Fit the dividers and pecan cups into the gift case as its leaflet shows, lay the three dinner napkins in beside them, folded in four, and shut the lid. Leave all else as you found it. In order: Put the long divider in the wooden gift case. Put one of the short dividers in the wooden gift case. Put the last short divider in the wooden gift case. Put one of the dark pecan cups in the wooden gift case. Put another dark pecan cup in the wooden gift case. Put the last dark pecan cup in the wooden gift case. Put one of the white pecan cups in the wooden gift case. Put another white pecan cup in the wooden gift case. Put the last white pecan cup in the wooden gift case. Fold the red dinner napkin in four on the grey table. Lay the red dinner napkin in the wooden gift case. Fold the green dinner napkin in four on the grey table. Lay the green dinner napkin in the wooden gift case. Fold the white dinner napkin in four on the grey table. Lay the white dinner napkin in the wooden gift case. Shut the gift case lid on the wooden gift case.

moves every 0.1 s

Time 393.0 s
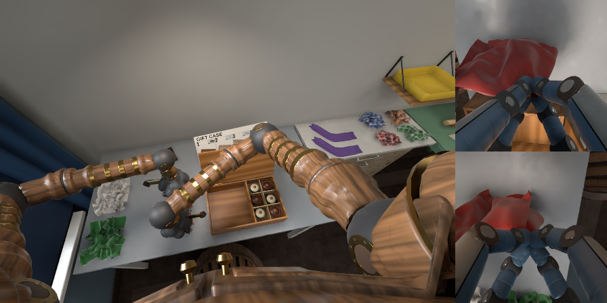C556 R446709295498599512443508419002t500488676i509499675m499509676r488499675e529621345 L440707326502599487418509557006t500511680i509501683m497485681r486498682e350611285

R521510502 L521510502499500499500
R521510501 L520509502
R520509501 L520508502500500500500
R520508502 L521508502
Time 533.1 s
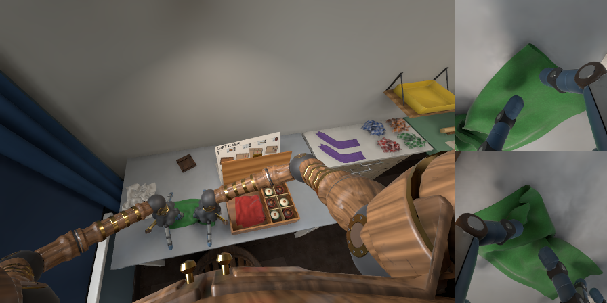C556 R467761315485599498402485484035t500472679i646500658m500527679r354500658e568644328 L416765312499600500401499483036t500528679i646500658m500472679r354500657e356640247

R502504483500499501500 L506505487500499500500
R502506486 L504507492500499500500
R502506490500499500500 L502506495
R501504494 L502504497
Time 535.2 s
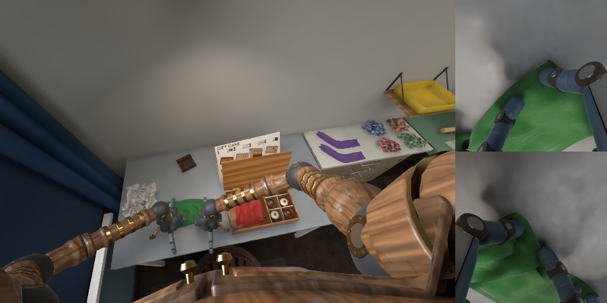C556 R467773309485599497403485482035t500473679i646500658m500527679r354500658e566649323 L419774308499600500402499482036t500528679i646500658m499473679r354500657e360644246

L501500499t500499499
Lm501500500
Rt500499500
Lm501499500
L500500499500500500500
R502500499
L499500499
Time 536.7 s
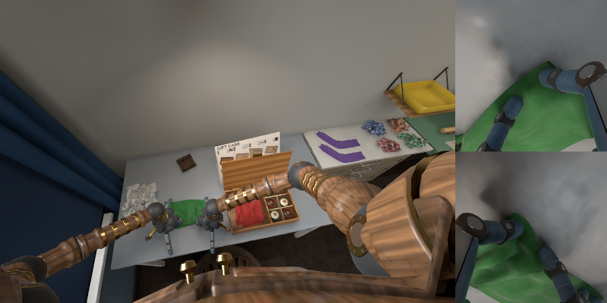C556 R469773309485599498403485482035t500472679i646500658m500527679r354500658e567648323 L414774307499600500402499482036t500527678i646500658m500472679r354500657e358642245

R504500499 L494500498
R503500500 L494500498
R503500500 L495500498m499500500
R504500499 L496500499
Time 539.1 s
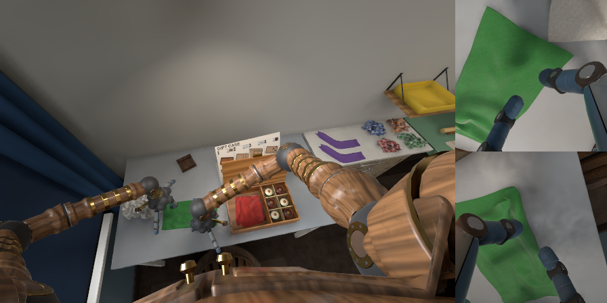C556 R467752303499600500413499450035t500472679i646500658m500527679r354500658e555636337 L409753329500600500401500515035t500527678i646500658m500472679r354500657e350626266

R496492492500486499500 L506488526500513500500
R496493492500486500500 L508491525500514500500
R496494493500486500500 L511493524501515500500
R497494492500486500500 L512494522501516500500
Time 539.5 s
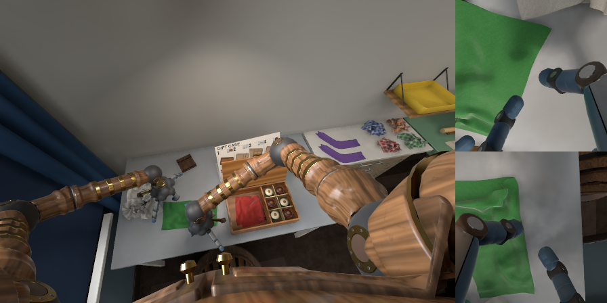C556 R464749300500600500428500430035t500472679i646500658m500527679r354500658e548633339 L413748341500600500408500538035t500527678i646500658m500472679r354500657e353621278

R497494493500487500500 L511495520500515500500
R497495494500489500500 L511496517500513500500
R499496496500492500500 L508497511501509500500
R500497497500495500500 L505497506501505500500
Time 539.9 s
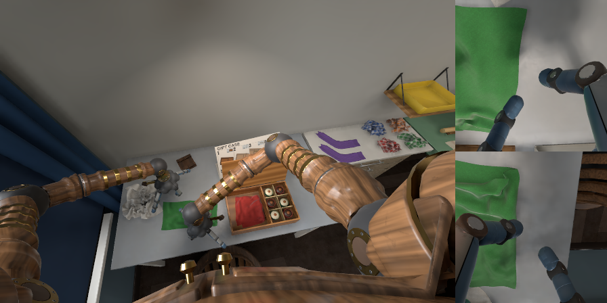C556 R462747298500600500441500419035t500472679i646500658m500527679r354500658e544630341 L417747349500600500417500556035t500527678i646500658m500472679r354500657e356618287

L502498502
hold
hold
hold
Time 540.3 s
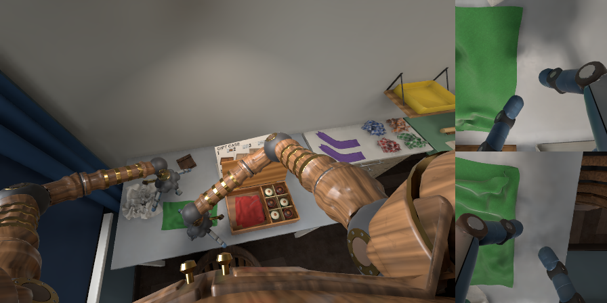C556 R462746298500600500443501418035t500472679i646500658m500527679r354500658e543629342 L417746350500600500418500557035t500527678i646500658m500472679r354500657e357618288

Lt500505502i498500501m500496501r502500502
Lt500524507i490500508m500476506r510500508
Lt500548508i478500515m500447507r522500516
Lt500564500i471500517m500433500r530500518
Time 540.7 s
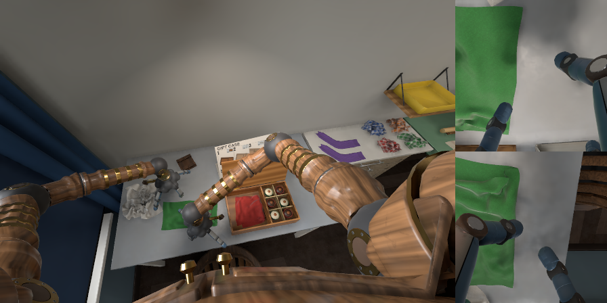C556 R462746297500600500443500418035t500472679i646500658m500527679r354500658e543629342 L417746350500600500418500557110t500565687i630500669m500435687r369500669e357618287

Lt500550495i474500513m500443493r526500513
Lt500530493
Lt500515495
Li498500501r502500501
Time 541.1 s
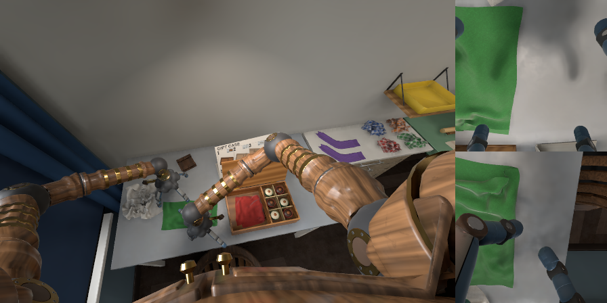C556 R462746297500600500443500418035t500472679i646500658m500527679r354500658e543629342 L417746350500600500418500557195t500608679i610500679m500391679r390500678e357618287

Lt500504499
Rt500498500i499500500m500502500r501500500 Lt500501500
Rt500484505i493500505m500517505r507500505
Rt500455508i482500513m500543508r518500513
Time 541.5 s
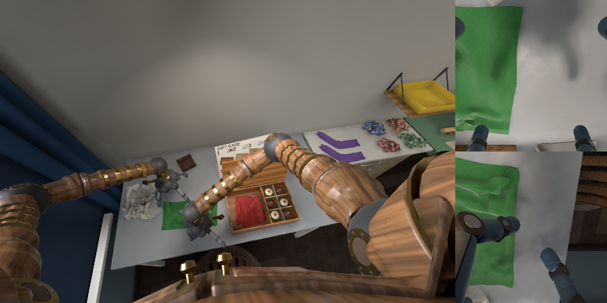C556 R462746297500600500443500418045t500467681i643500660m500532680r357500660e543629342 L417746350500600500418500557195t500610679i610500679m500391679r390500679e357618287

Rt500436502i472500517m500561503r528500517
Rt500447496i472500515m500559495r528500515
Rt500465493m500543492
Rt500483495
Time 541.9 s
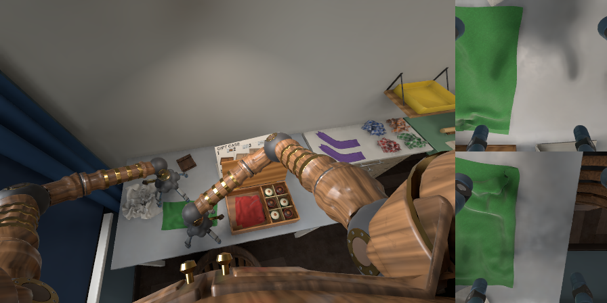C556 R462746297500600500443500418190t500396681i611500678m500605681r389500678e543629342 L417746350500600500418500557195t500610679i610500679m500391679r390500679e357618287

hold
Rt500496499
Rt500498499
hold
R501500499t500507500i494500501m500494500r506500501 Lt500494500i494500500m500505500r506500500
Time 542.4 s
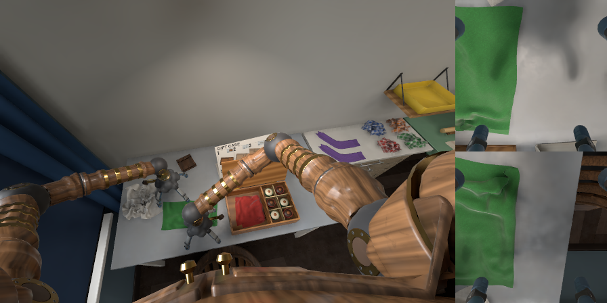C556 R462746297500600500443500418195t500390679i610500679m500610679r390500679e543629342 L417746350500600500418500557195t500610679i610500679m500391679r390500679e357618287

Rt500512500i488500500m500489500r512500500 Lt500488500i489500500m500511500r511500500
R500500499t500511500i488500500m500489500r512500500 L502500499t500489500i489500500m500511500r512500500
R499500499t500508499i490500499m500490499r510500499 L503500499500501500500t500492500i489500500m500510500r511500500
R499501499t500505500i489500500m500490500r511500500 L504500499t500494500i489500500m500510500r511500500
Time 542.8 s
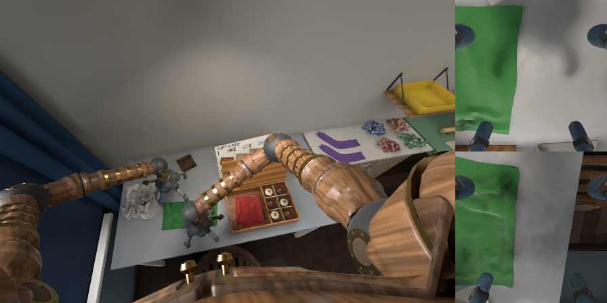C556 R462747297500600500443500418173t500404679i596500679m500596679r404500679e543630341 L417747350500600500418500557173t500597679i596500679m500404679r404500679e357618288

R498501499t500505500i488500500m500489500r512500500 L504501499t500495500i489500500m500510500r511500500
R497502499500501500500t500506500i488500500m500489500r512500500 L505502499t500494500i489500500m500510500r511500500
R497502500t500507500i488500500m500489500r512500500 L506502499500501500500t500493500i489500500m500511500r511500500
R496502500500501501500t500508500i488500500m500489500r512500500 L506502499t500492500i489500500m500511500r511500500
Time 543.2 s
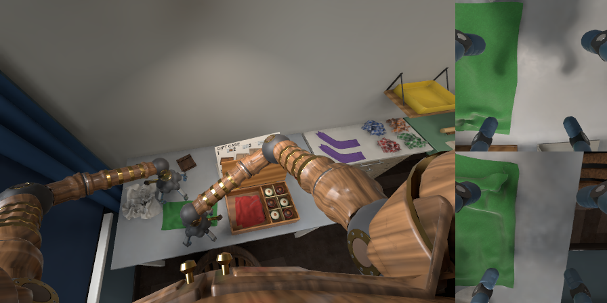C556 R460748297501600500442501419151t500411679i581500679m500582679r419500679e542631341 L419748350500600500419500558152t500589679i582500679m500417679r418500679e358619288

R496503500t500508500i488500500m500489500r512500500 L506502499500501500500t500492500i489500500m500511500r512500500
R496503500t500509500i488500500m500488500r512500500 L507502499500501500500t500492500i488500500m500511500r512500500
R496503500500501500500t500509500i488500500m500488500r512500500 L507502499500501500500t500491500i488500500m500511500r512500500
R496503500t500510500i488500500m500488500r512500500 L507503499500501500500t500491500i488500500m500512500r512500500
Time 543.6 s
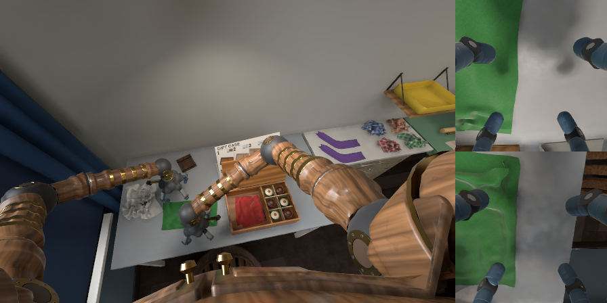C556 R458749298500600500441500419126t500423679i566500679m500568679r434500679e540632340 L421749350500600500419500559128t500578679i568500679m500430679r433500679e360620289

R495503499t500509500i488500500m500488500r512500500 L506503499t500491500i488500500m500512500r512500500
R495502499500501501500t500511500i488500500m500488500r512500500 L506503499500501500500t500490500i488500500m500512500r512500500
R496503500t500512500i488500500m500488500r512500500 L506502499t500488500i487500500m500513500r513500500
R496503500500501500500t500512500i488500500m500487500r512500500 L506502499500501500500t500488500i487500500m500513500r513500500
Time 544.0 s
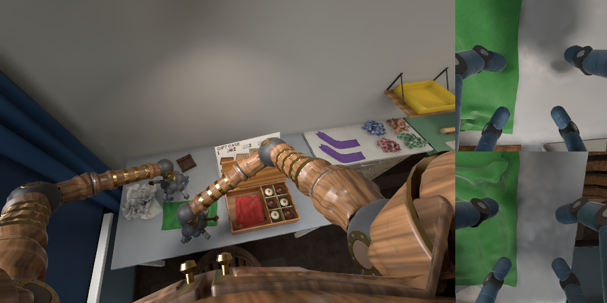C556 R455751298500600500440500420097t500437679i552500679m500554679r448500679e539633338 L424751350500600500420500560099t500564679i553500679m500445679r448500679e362622290

R496503500500501500500t500512500i488500500m500487500r512500500 L506503499t500488500i487500500m500513500r512500500
R496503500t500512500i495500500m500494500r505500500 L506503499500501500500t500487500i494500500m500506500r506500500
R495503500t500512500i495500500m500494500r505500500 L506503498t500487500i495500500m500507500r505500500
R495503500500501500500t500512500 L506503498501501500500t500491499i498500499m500502499r502500499
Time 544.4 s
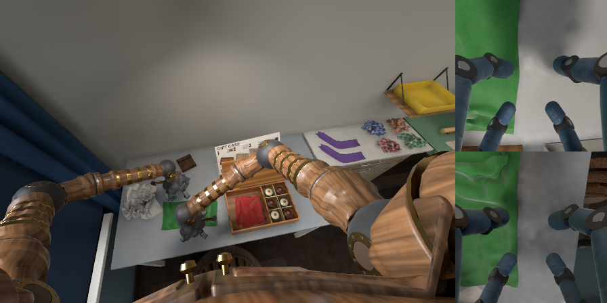C556 R453752298500600500439500421073t500451679i542500679m500543679r458500679e536634337 L426752350500600499421501561074t500550679i542500679m500456679r458500679e363623291

R496503500t500503499i492500498m500491498r508500498 L506503499t500496498i491500497m500510497r508500497
R497504500500501501500t500501500i499500500m500499500r501500500 L506503499500501500500t500497500i499500500m500502500r501500500
R497504499500501501500t500502500 L506503498t500498499i498500499m500503499r502500499
R497503500 L506503498500501501500t500492498i491500497m500509497r509500497
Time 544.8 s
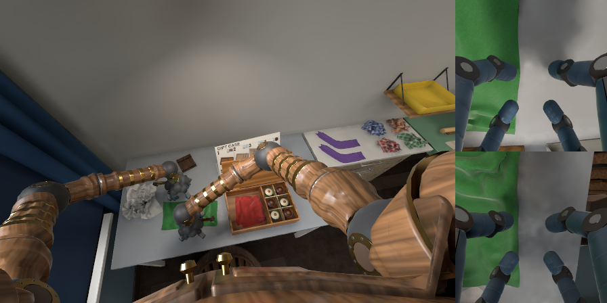C556 R451754299500600499438499422061t500458679i538500679m500539679r462500679e535635336 L428754349501600500422501562060t500542678i538500678m500462678r462500678e365624291

R497503500 L505504499t500499501i502500501m500498501r498500501
R497504500r499500500 L505504499500500500500t500500501i499500500m500501500r500500501
R496504500 L505504498i506500502m500494502r494500502
R496504500e493499499 L505504498i504500501
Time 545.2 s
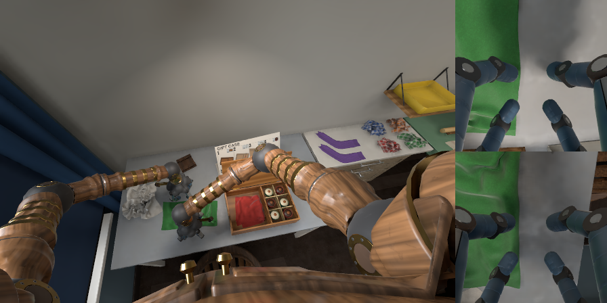C556 R449756299500600499438499422060t500460679i539500679m500540679r461500679e533636334 L430756349500600499422500563056t500540678i536500678m500464678r464500678e367626292

R497504500 L505504498
R498505500 L505504498
R498505501 L505504498
R498504500 L505504498
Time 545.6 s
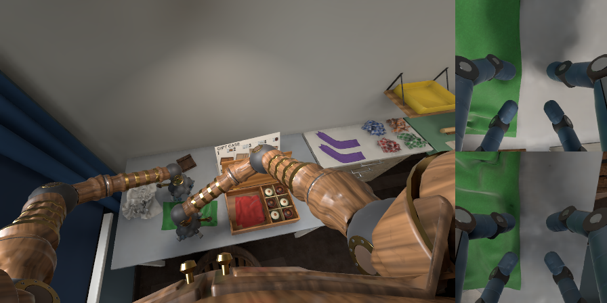C556 R447759299500600499438499422060t500460679i539500679m500540679r460500679e531636333 L431759349500600499422501563059t500540678i539500679m500461679r461500678e369627292

R497504500 L505504499
R497505500 L504504499
R497505500 L504504498
R498505500 L505504498
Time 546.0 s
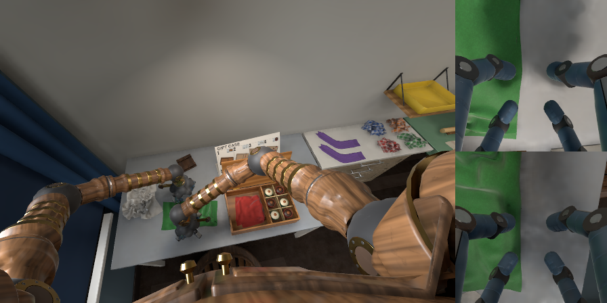C556 R445761300500600499438499422060t500460679i539500679m500540679r460500679e529637332 L433761348500600499422501563060t500540678i539500679m500461679r461500678e370629292

R498504501 L505504498
R498504500 L505504498
R497505500 L504505498
R497505501 L504505498
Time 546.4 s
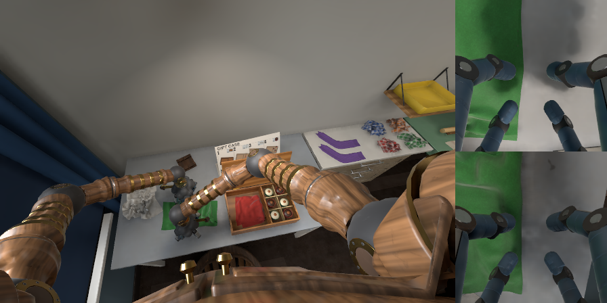C556 R444764300500600499438499422060t500460679i539500679m500540679r460500679e527638330 L435764348500600500422501563060t500540678i539500679m500461679r461500678e372631292

R498504500 L504504498
R499504500 L504503498
R499503499 L504502498
R499502499 L503502499
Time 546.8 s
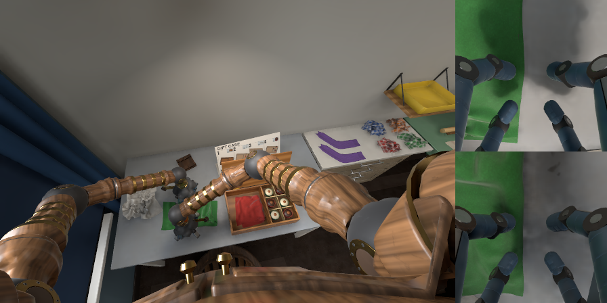C556 R442766301500600499438499422060t500460679i539500679m500540679r460500679e526639329 L436766347500600499422501563060t500540678i539500679m500461679r461500678e374632292

R499502500 L503502499
hold
L501500499
R501500499
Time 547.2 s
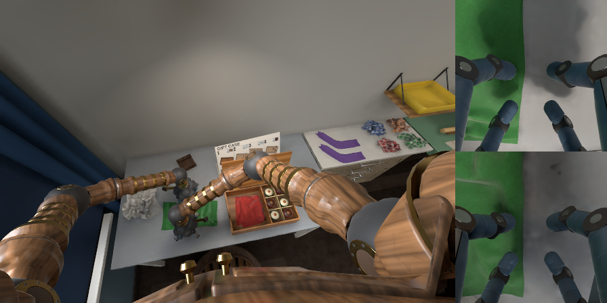C556 R442766301500600499438499422060t500460679i539500679m500540679r460500679e525639329 L437766347500600500422501563060t500540678i539500679m500461679r461500678e374633293

hold
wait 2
L501500499
R501501500 L501501499
R501504500 L501504499
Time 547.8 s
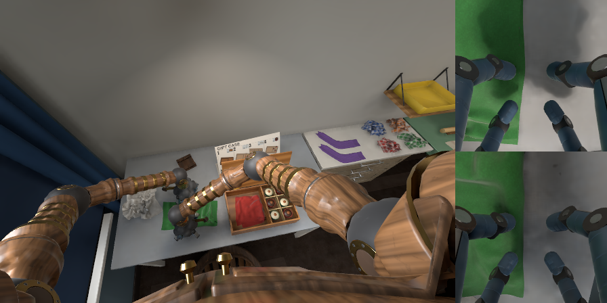C556 R442767301500600499438499422060t500460679i539500679m500540679r460500679e525640328 L437767347500600500422500563060t500540678i539500679m500461679r461500678e375633292

R501506499 L501506499
R501507499 L502507498
R501508500 L502507498
R501508500 L501508498
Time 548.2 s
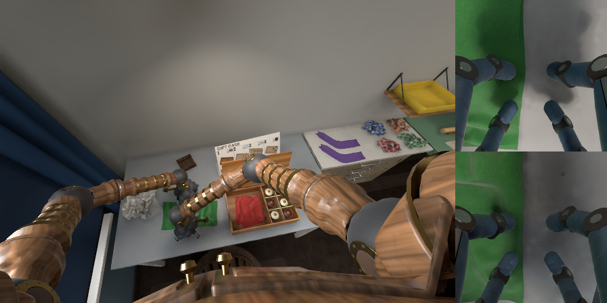C556 R442770301500600499438499422060t500460679i539500679m500540679r460500679e524641326 L437770347500600499422501563060t500540678i539500679m500461679r461500678e376635292

R501508500 L501508499
R501508499 L502507499
R501507499 L501506499
R501504499 L501504498
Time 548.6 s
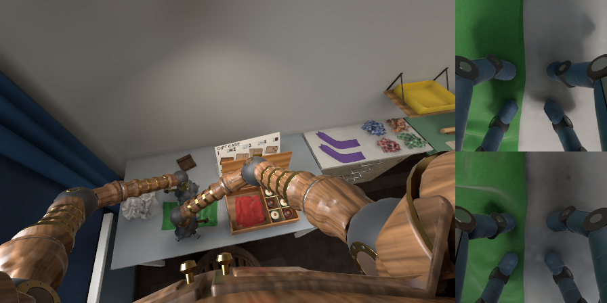C556 R441774301500600499438499422060t500460679i539500679m500540679r461500678e523643324 L437774347500600499422501563060t500540678i539500679m500461679r461500678e379636292

R502502499 L501502499
Ri501500500
hold
Rm500500499r499501501
hold
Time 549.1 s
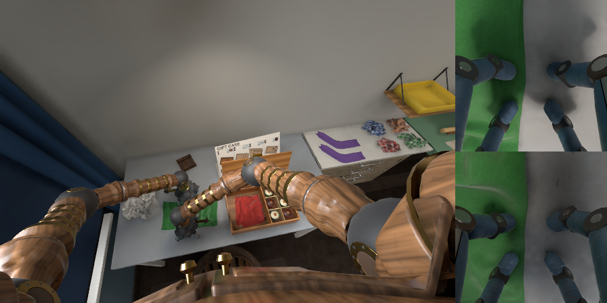C556 R441774302499600500438499422060t500460679i539500679m500539678r461500678e523643325 L437774347500600499422501563059t500540678i539500678m500461678r461500678e379637292

Rt500502500i498500500m500497500r501501501 Lt500498501i499500501m500502501r502500501
R501502500t500504500i496500500m500496500r504500500 L501501498t500496500i496500500m500504500r504500500
R501502501t500505500i495500500 L501501497t500495500m500504500r505500500
R502502501t500504500i495500500m500495500r504500500 L501501497t500495500i495500500m500505500r506500500
R502502501t500504500i496500500r503500500 L501501497t500496500r505500500
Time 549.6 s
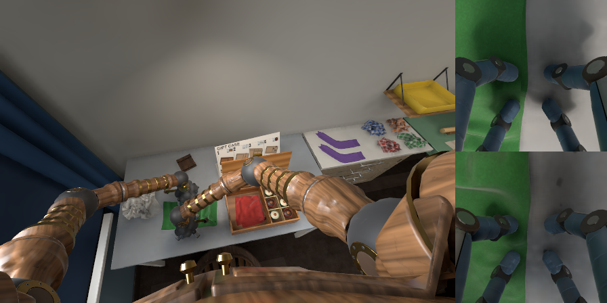C556 R441774302500600500438500422052t500464679i536500679m500536678r465500678e523643325 L437774346500600499422501563051t500535679i536501678m500464678r465500679e379637292

R501502502500500500500t500504500i496500500m500496500r503500501 L500501496t500495500i496499500m500504500r505500500
Rt500504500i496500500m500495500r503500501 L500501496t500495500i496499500m500504500r505500500
R501502502t500504500i496500500r503499501 L501501497t500495500i497499501m500504501r505500500
Rt500504500i496500500m500495500r503499501e497498501 L502501497t500495500i497500501m501504501r505500500
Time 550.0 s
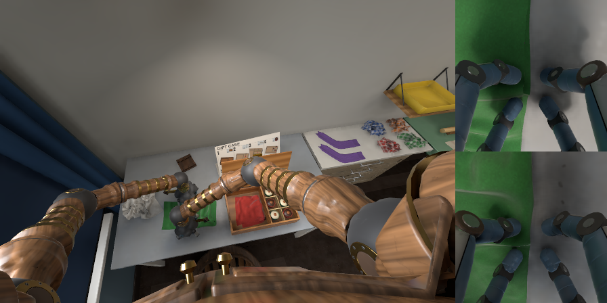C556 R441774303500600500438500422042t500469679i531500679m500530679r469501678e523642325 L437774346500600500422501563040t500529679i531500678m499470678r471500679e378637291

R502502502t500504500i496500500m500495500r503499501 L501501496t500495500i496500501m501504501r505500500
R502502502t500504500i496500500m500495500r503499501 L501501496t500495500i496499500m501505500r505500500
R502502502t500504500i496500500m500495500r504499500 L501501496t500495500i496499500m501505500r506500500
R502502502t500504500i496500500m500495500r504499501 Lt500495500i496499500m501505500r506500500
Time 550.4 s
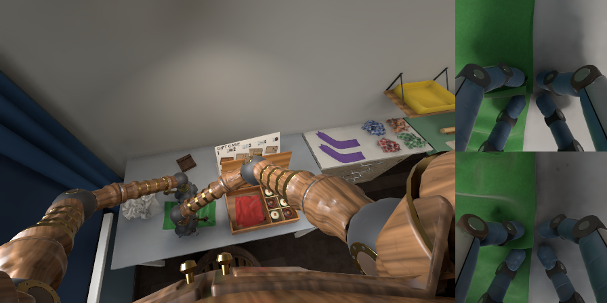C556 R441774304499600500438500422031t500474678i526500679m500525679r474501678e522642325 L437774345500600499422501563027t500523679i526501678m499476679r477500679e378637291

R502502502t500504500i496500500m500495500r503499501 L501501496t500495500i496500500m501504500r506500499
R501502502t500504500i496500500m500495500r503499501 L501501496t500495500i496500500m500504500r506500499
R502502502t500504500i496500500m499495500r503499501 L502501496t500495500i496499501m500504501r505500500
R502502502t500504500i496500500m499495500r503499501 Lt500495500i496499500m501504500r504500500
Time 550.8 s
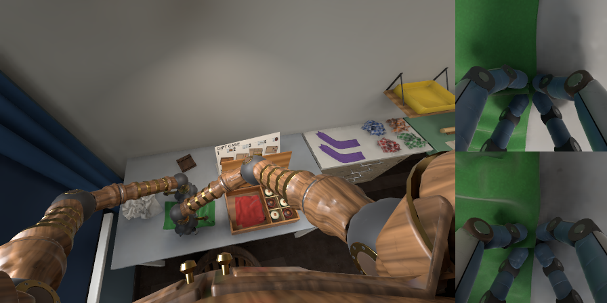C556 R441774305499600500438499422019t500480678i521500679m501518679r481501678e522642326 L437774344500600500422501563014t500516679i521502679m498481679r485500679e377637290

R502502502t500504500i496500500m499495500r503499501 L501501497t500495500i495498500m502505500r505500500
R502502502t500504500i496500500m500495500r504499501 L501502496t500495500i495498500m502506500r505500500
R502502502t500504500i495500500m500495500r504499501 L501502496t500494500i500498500r506500500
R502502502t500505500i495499500m499494500r505499500 L501502496t500493499m503500499r507501499
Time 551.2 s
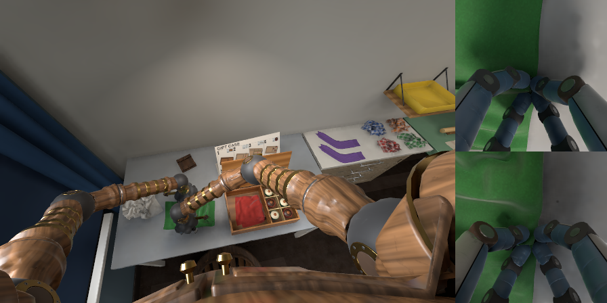C556 R441774306499600500438499422012t500483679i518501680m501514680r485501679e522641326 L437774343500600500422501563007t500512681i519503680m496485680r487499681e377637290

R502503502t500506499i494499499m499493499r499499500 Lt500495498i497497499m504502499r504501498
Rt500502499i492499499m499492499 L501503497t500491495i488499495m502512495r513501493e502500503
Rm499491500 Lt500486491i480499490m500520490r521502487
Ri492498499m499491500 L501502497t500482489i477499487m500524485r526502483
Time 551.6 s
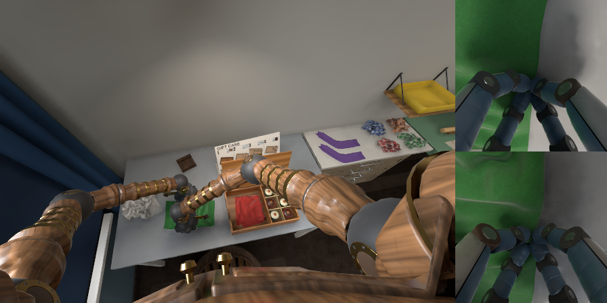C556 R441774306500600499438499422005t500484680i515502681m501509681r484501679e522641326 L437774343500600500422500563002t500509680i515501678m500488679r488498680e376636291

R502504502i490499500 Lt500482489r526502483
Ri489500499m499495498
Rt500503499i489500498m502495498r502500499 Li481497488
R501506502t500508496i486499490m503486493r511500494
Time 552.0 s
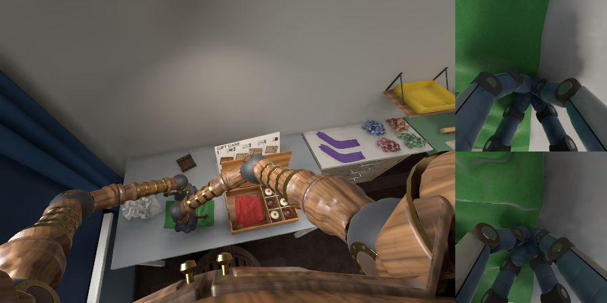C556 R441773307500600499437499422003t500485679i510501683m497508683r483500680e522641327 L437774342500600500422500563001t500509680i513503677m500489678r489498680e376636291

Rt500513493i478499484m504476487r520500489
R501505502t500515491i472499479m504470482r524500486
R502502501 L500499498
R502498500i473502482 L500496498
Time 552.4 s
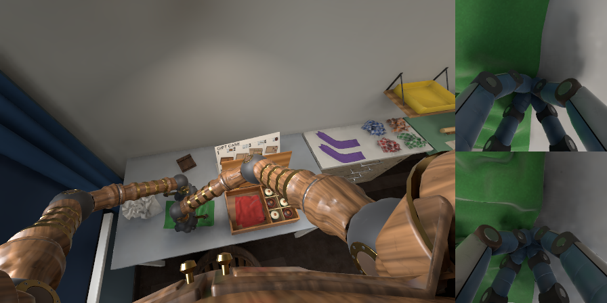C556 R441773307500600499438499422000t500490677i509498681m498504681r487497678e522641326 L437773342500600500422501563001t500509680i513503677m500489679r489498680e376636290

R502494499 L501492499
R502489499 L501488499
R502486499r521503487 L501485499
R501485499 L501485498
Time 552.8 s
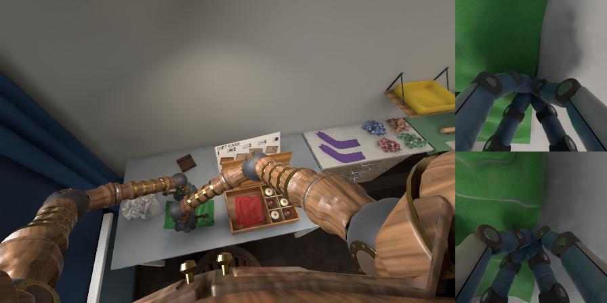C556 R441769306500600500438500422000t500490677i510499681m498505681r487497678e524640328 L437769341500600500422500563000t500509680i513503677m500489679r489498680e373634290

R501485500t500498501i495501498m502498499r499503501 L502486498
R501486500t500502501i491501498m502497498r503503501 L501486499
R501486499t500503501i492501498m502497498e500492507 L500486500
R501487500t500505500i494501496m502499496r507502499 L501487499
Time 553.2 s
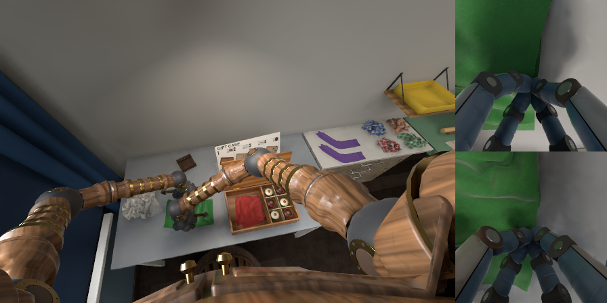C556 R441763306500600500438500422000t500489680i511500684m498508683r485498681e526637331 L437763341500600500422500563000t500509680i513503677m500489679r489498680e370631290

R501488500t500506499r508502498 L502488499
R501491499t500504498i491500494m502494495r507502497 L502491499
Rt500505497i489499493m502491495r509501495 L501495499
Rm501491495
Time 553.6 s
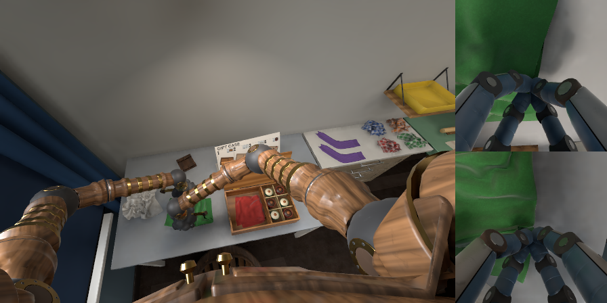C556 R441759307500600500438500422000t500491679i512501682m499509681r487499681e526635333 L437759341500600500422500563000t500509680i513503677m500489679r489498680e369629290

hold
Ri490498494 L501499499
Rt500498499i496498496m500499497r502501497
Rt500483501i518498500m500520501r483501500 L501501500
R502500497t500464501i536498499m500537500r469501500 L501503500
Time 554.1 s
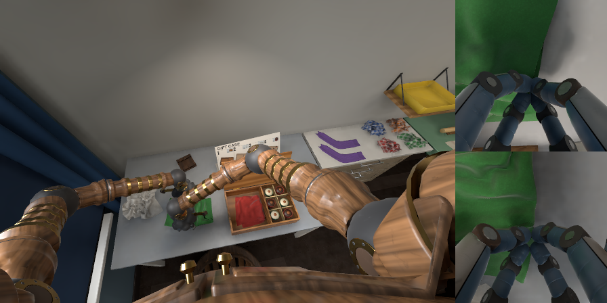C556 R441760307500600500438500422018t500480680i520499680m499518680r479500680e526635333 L437760341500600500422500563000t500509680i513503677m500489679r489498680e369629290

R502501496t500461500i539499499m500537500r468501499 L501505500
R502502495t500475498i529500498m501530498r472500499 L501507501
R502502493t500487499 L501509502
R502503492t500495500i505501500m501508500 L501510502
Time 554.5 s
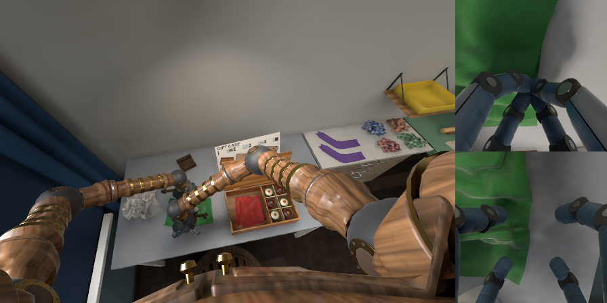C556 R441761304500600500438500422087t500446679i554499679m499553678r447500679e526636332 L437764342500600499422501563000t500509680i513503677m500489679r489498680e371631290

R502503492i501501500r497500500 L500511502
R502503492i500501500 L500511502
R502502493 L500511502
R502502494 L501509502
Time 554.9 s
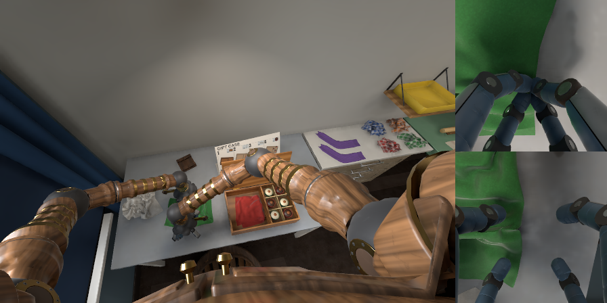C556 R442762301500600500438500422090t500445679i554500679m500555679r445500679e526638331 L437769344500600499422501563000t500509680i513503677m500489679r489498680e374634291

R501502495 L501507502
R501501496 L501505501
L501503499501500500500
R502500498
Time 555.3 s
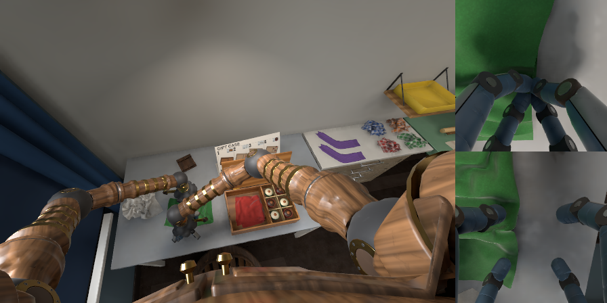C556 R442763300500600500438500422090t500445679i554500679m500555679r445500679e526638330 L437771344500600500422500563000t500509680i513503677m500489679r489498680e376635291

L501499499
hold
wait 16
R500500500
R500502501
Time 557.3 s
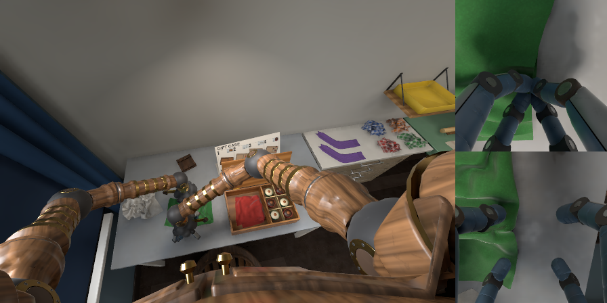C556 R442763300500600500438500422090t500445679i554500679m500555679r445500679e526638330 L437771344500600500422500563000t500509680i513503677m500489679r489498680e375635291

R500504502
R499506502
R498508503
R498509504
